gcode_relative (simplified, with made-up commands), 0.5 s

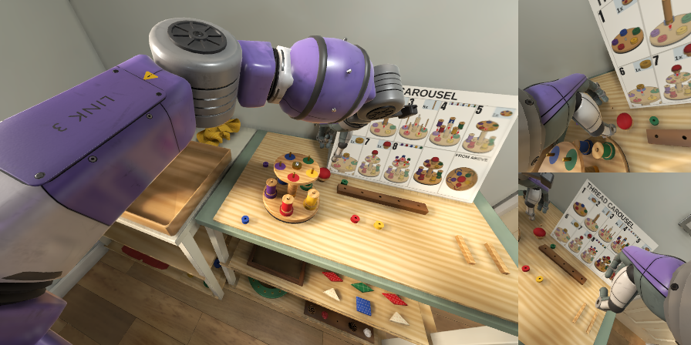R 534 -345 231, 0 0 -100, 99 17 0, 12, tips 17 28 106, 18 66 108, 6 43 74, -10 40 66. L 650 -30 134, -1 -1 -100, -90 -43 1, 51, tips 15 -15 124, 24 -81 125, 6 -82 125, -10 -40 66. Base. Head 20 43. Camera 191 27 436, 69 24 -68, 33 -94 0

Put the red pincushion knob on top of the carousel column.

T1 G91 G1 X0.0 Y0.0 Z0.0 A0.0 B0.0 C0.0 S12.4
T2 G91 G1 X4.5 Y-2.7 Z-46.1 A0.5 B0.0 C17.0 S56.6
